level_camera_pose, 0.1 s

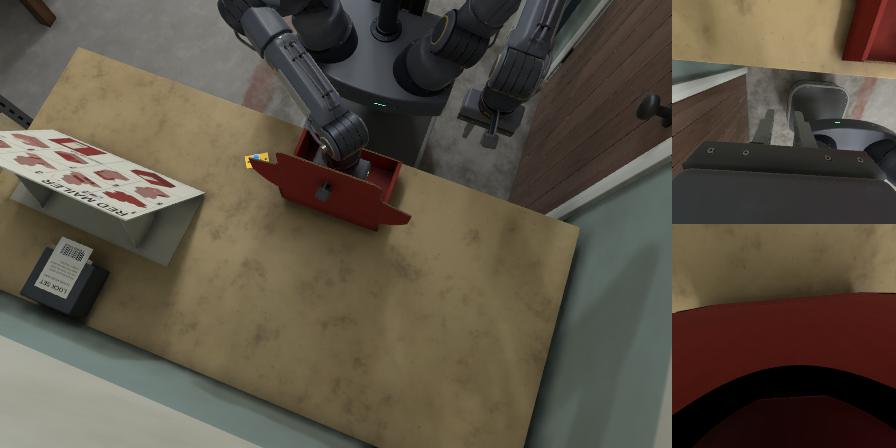R 15 988 350, -2 100 -7, -94 0 34, 27. L 303 899 435, 0 100 0, -93 0 37, 28. Base. Camera 1049, 1 97 26, 100 -1 0
R504747338498600493406500534027 L576725359500600500407500537028 B500500500

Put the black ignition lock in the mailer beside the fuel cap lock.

R504754338498600493406500534000
